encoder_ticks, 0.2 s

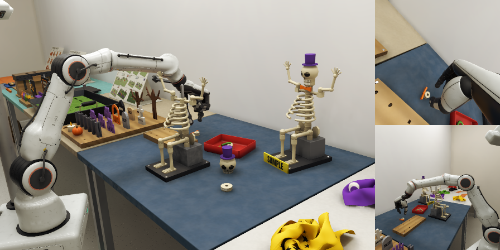R joints -34 24 78 -19 48 -12, 665 400 77, 6 -9 -99, 82 57 0, 18, tips 22 38 176, 22 93 178, 8 62 105, -14 57 93, -30 55 84. Torso joints 272. Camera 414 -1126 542, 13 94 -30, 98 -16 -7
1663,2325,2933,1828,2590,1916,18,22,38,176,22,93,178,8,62,105,-14,57,93,-30,55,84,272

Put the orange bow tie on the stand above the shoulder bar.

1663,2325,2934,1829,2589,1916,19,21,38,177,21,95,178,8,62,106,-14,57,94,-30,55,85,272
